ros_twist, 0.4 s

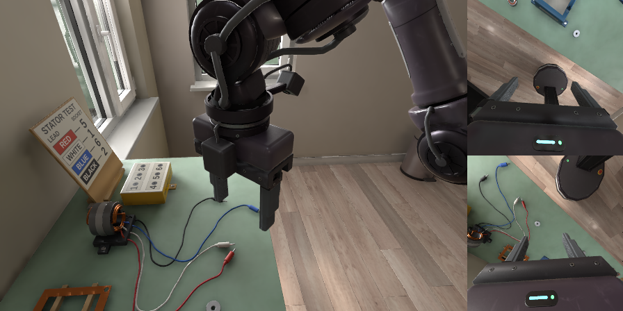R 424 -313 288, -3 1 -100, -34 94 2, 70. L 465 121 280, 0 0 -100, 0 -100 0, 110. Base. Camera 549 -98 534, -39 -74 -56, -88 47 -1

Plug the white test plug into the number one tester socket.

right_twist: {linear: {x: -0.015, y: -0.074, z: -0.052}, angular: {x: 0.05, y: 0.03, z: 0.67}}
right_gripper: {position: 0.024}
left_twist: {linear: {x: 0.000, y: -0.001, z: 0.000}, angular: {x: 0.00, y: 0.00, z: 0.00}}
left_gripper: {position: 0.110}
cmd_vel: {linear: {x: 0.000, y: 0.000}, angular: {z: 0.000}}
